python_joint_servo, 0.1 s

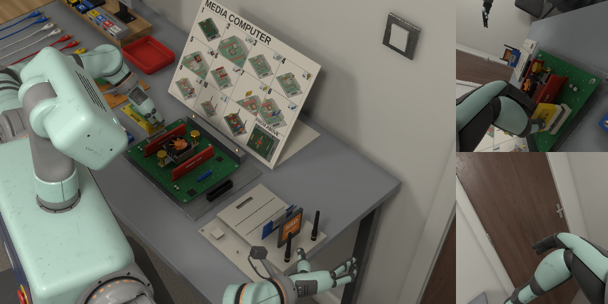R joints 1 14 -12 143 11 -72 111, 440 -177 257, 72 60 -34, 67 -74 11, 81, tips 13 -10 103, 18 89 104, 3 90 105. L joints -7 72 -1 85 137 -70 -87, 377 491 71, 35 2 -94, -24 97 -7, 8, tips 13 -28 104, 18 -47 106, 3 -48 105. Torso joints 289. Base. Camera -85 -733 1306, 34 61 -72, 88 -48 1
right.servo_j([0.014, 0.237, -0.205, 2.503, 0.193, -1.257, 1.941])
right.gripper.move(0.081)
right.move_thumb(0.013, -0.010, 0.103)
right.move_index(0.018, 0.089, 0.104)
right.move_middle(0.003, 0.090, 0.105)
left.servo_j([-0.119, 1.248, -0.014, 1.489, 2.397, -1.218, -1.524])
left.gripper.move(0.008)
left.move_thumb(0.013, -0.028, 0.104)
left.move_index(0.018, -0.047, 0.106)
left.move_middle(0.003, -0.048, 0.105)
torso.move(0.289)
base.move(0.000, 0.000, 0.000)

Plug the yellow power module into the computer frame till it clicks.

left.servo_j([-0.131, 1.252, -0.011, 1.508, 2.374, -1.192, -1.516])
left.gripper.move(0.000)
left.move_thumb(0.014, -0.038, 0.101)
left.move_index(0.017, -0.039, 0.103)
left.move_middle(0.004, -0.045, 0.104)
